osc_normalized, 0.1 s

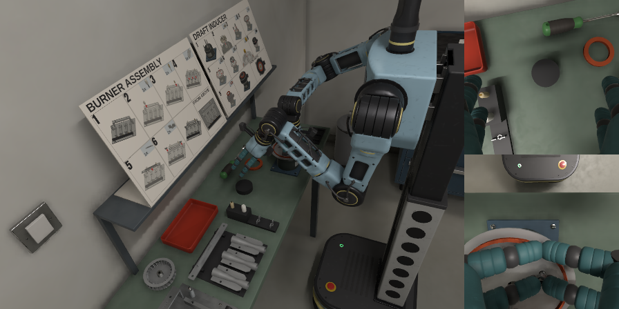R 344 4 92, -8 0 -100, 1 100 0, 0, tips 19 -5 108, 19 6 108, -19 8 109, -19 -9 108. L 447 186 185, 48 -12 -87, -25 -97 0, 112, tips 19 66 131, 19 -66 131, -19 -66 131, -19 66 132. Base. Camera 49 920 876, 42 -66 -62, -89 -44 -13

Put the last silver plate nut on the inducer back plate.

[0.001, 0.016, -0.003, 0.000, 0.001, -0.160, 0.99, 0.000, 0.000, 0.000, 0.000, 0.000, 0.000, 0.000, 0.000, 0.000, 0.000, 0.000, 0.000, 0.000, 0.000, 0.000, 0.000, 0.000, 0.000, -1.00, 0.000, 0.000, 0.000, 0.000, 0.000, 0.000, 0.000, 0.000, 0.000, 0.000, 0.000, 0.000, 0.000, 0.000, 0.000]
